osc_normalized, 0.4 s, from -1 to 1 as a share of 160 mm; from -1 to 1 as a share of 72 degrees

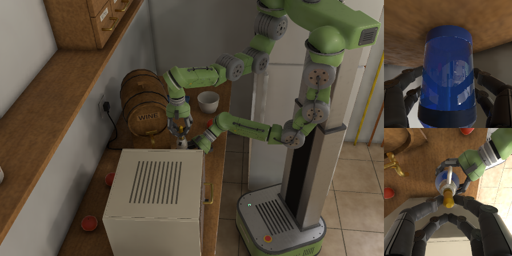R 588 57 278, 0 2 -100, -93 38 1, 12, tips 18 -13 146, 18 15 146, -18 5 145, -18 -5 145. L 580 42 84, 83 22 -51, -26 97 0, 79, tips 18 48 147, 18 -47 146, -18 -46 146, -18 46 146. Base. Camera 849 1197 1286, -20 -74 -65, -95 30 -4

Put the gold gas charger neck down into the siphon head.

[0.003, 0.001, -0.003, -0.001, 0.000, 0.014, 0.82, 0.000, -0.109, 0.050, 0.000, 0.155, 0.070, 0.000, 0.142, 0.079, 0.000, -0.142, 0.079, 0.000, 0.000, 0.000, 0.000, 0.000, 0.000, -0.03, 0.000, 0.000, 0.000, -0.006, 0.000, 0.000, -0.006, 0.000, 0.000, 0.000, 0.000, 0.000, 0.000, 0.000, 0.000]
